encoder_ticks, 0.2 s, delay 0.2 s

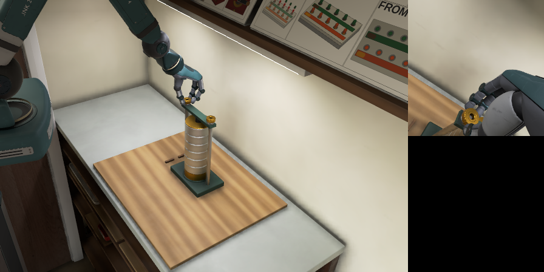R joints -13 27 122 -4 4, 553 133 292, -4 4 -100, 99 16 -3, 17, tips 10 30 123, 25 61 126, 6 62 124. Torso joints 876. Base. Camera 242 -935 928, 27 77 -57, 95 -31 3
1899,2350,3437,2003,2099,17,10,30,123,25,61,126,6,62,124,876,0,0,2048

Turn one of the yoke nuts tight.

1914,2347,3468,1954,2305,0,22,58,112,21,44,119,6,49,119,876,0,0,2048
